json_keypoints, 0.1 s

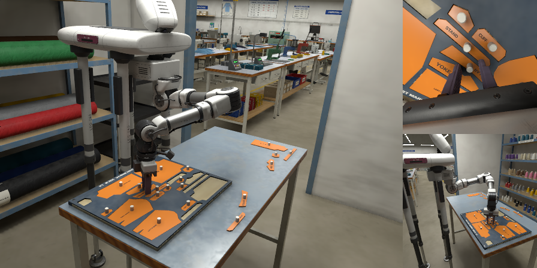R 444 -383 31, -1 0 -100, 81 -58 0, 34. Base. Camera 1100 -1130 622, -47 81 -35, 85 52 6
{"arm": {"points": [445.3, -382.0, 150.7, 422.5, -367.0, 30.9, 466.1, -398.2, 30.6]}, "base": [0.0, 0.0, 0.000]}

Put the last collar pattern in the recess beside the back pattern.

{"arm": {"points": [445.5, -382.0, 157.8, 422.6, -367.0, 37.9, 466.2, -398.2, 37.7]}, "base": [-0.2, -0.2, 0.000]}
